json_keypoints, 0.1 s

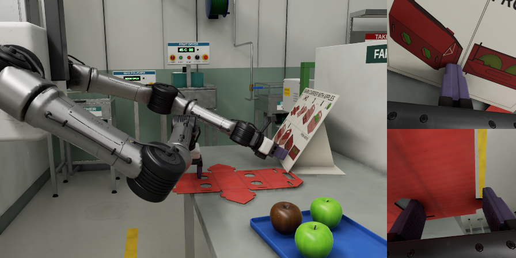R 451 81 867, 2 28 -96, -100 7 0, 83. L 825 167 893, 88 -2 -47, -2 -100 1, 0. Base. Camera 336 -967 1209, 14 97 -18, 99 -14 -2
{"right": {"points": [449.5, 48.0, 982.4, 503.1, 77.6, 866.9, 399.8, 85.1, 867.4]}, "left": {"points": [718.7, 169.3, 948.7, 824.6, 157.1, 892.6, 824.9, 177.1, 892.4]}, "base": [0.0, 0.0, 0.000]}

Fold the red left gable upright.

{"right": {"points": [443.9, 44.1, 979.8, 491.5, 72.1, 862.2, 392.0, 80.3, 866.2]}, "left": {"points": [722.9, 174.6, 944.8, 829.8, 164.5, 890.3, 829.9, 184.5, 890.3]}, "base": [0.0, 0.1, 0.000]}
